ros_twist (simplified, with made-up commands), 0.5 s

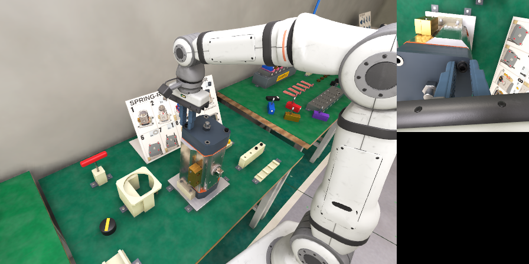R 497 110 1041, 0 0 -100, 94 35 0, 19. Base. Camera 59 390 1451, 61 -46 -65, -54 -84 8

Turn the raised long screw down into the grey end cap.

twist: {linear: {x: 0.000, y: 0.000, z: -0.001}, angular: {x: 0.00, y: 0.00, z: -0.17}}
gripper: {position: 0.008}
cmd_vel: {linear: {x: 0.000, y: 0.000}, angular: {z: 0.000}}
